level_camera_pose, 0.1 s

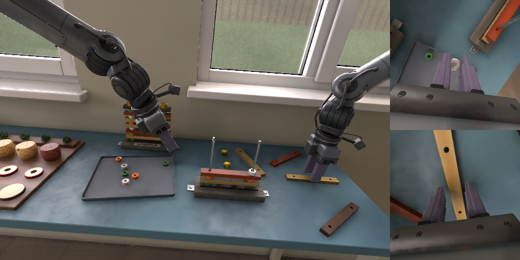R 412 400 530, 0 100 0, -5 0 -100, 36. L -52 304 507, 43 89 17, 39 -1 -92, 19. Base. Camera 429, 3 45 89, 100 -6 0
R603600382500600500495500400036 L487576377543589517539499408019 B500500500

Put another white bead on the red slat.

L497569373544588517539499408000
